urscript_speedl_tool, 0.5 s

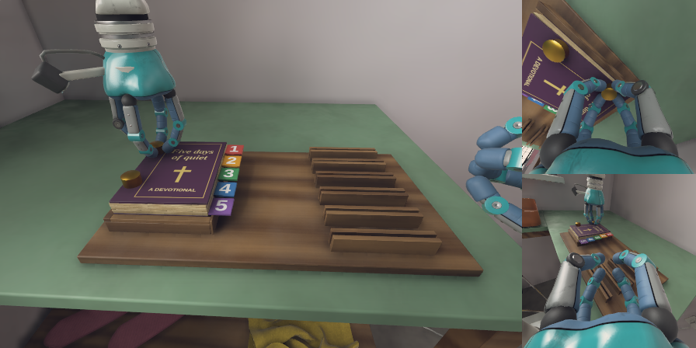R 180 102 167, -79 14 60, 55 59 59, 20, tips 0 -17 123, 17 0 123, 0 16 123, -17 0 123. L -154 167 329, 0 100 0, -100 0 5, 17, tips 0 14 123, 14 0 123, 0 -15 123, -16 0 123. Base. Head 12 34. Camera 231, 0 55 83, 100 0 0

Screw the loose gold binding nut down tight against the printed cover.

speedl(in_tool([0.000, 0.000, 0.000, 0.00, 0.00, 0.00]), a=5) # right
rq_move(215) # right
set_thumb([0.000, 0.000, 0.000]) # right
set_index([0.000, 0.000, 0.000]) # right
set_middle([0.000, 0.000, 0.000]) # right
set_ring([0.000, 0.000, 0.000]) # right
speedl(in_tool([0.001, 0.000, 0.000, 0.00, 0.00, 1.99]), a=5) # left
rq_move(254) # left
set_thumb([0.000, -0.006, -0.005]) # left
set_index([-0.007, 0.000, -0.006]) # left
set_middle([0.000, 0.007, -0.007]) # left
set_ring([0.006, 0.000, -0.006]) # left
set_base([0.000, 0.000, 0.000])
set_head([0.00, 0.00])
